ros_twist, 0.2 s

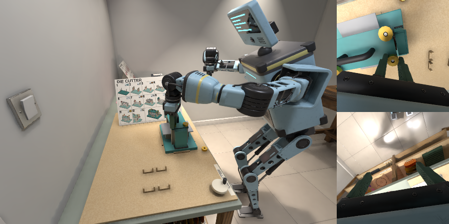R 383 -202 1041, 0 0 -100, 0 100 0, 110. L 602 352 981, 1 -1 -100, 18 98 -1, 25. Base. Camera 539 996 1359, 12 -89 -43, -99 -12 -3

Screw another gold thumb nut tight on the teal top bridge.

right_twist: {linear: {x: 0.000, y: 0.000, z: 0.000}, angular: {x: 0.00, y: 0.00, z: 0.00}}
right_gripper: {position: 0.110}
left_twist: {linear: {x: 0.000, y: 0.000, z: 0.000}, angular: {x: 0.03, y: -0.01, z: -2.13}}
left_gripper: {position: 0.014}
cmd_vel: {linear: {x: 0.000, y: 0.000}, angular: {z: 0.00}}
